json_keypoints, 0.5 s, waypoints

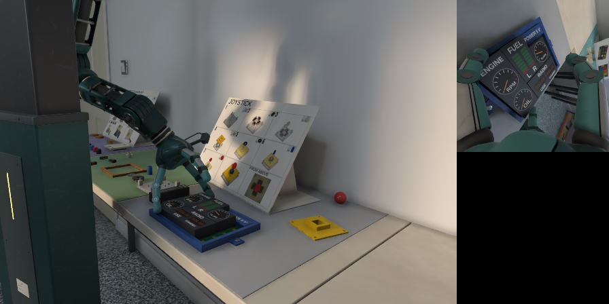R 98 -256 865, -24 -70 -67, -93 -4 38, 148, tips 0 -87 151, 61 35 156, -78 45 150. Base. Camera -470 -682 1122, 84 49 -22, 51 -86 3
{"arm": {"points": [127.3, -171.3, 944.6, 175.5, -252.7, 832.9, 20.3, -258.8, 896.3], "thumb": [0.0, -87.0, 150.9], "index": [60.9, 35.2, 156.0], "middle": [-78.3, 45.2, 149.7]}, "base": [0.0, 0.0, 0.000]}

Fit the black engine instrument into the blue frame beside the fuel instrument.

{"arm": {"points": [127.3, -170.7, 945.7, 175.6, -251.9, 833.9, 20.3, -258.2, 897.2], "thumb": [0.0, -96.5, 145.5], "index": [75.1, 43.4, 149.9], "middle": [-86.2, 49.8, 142.6]}, "base": [-0.1, 0.0, 0.000]}
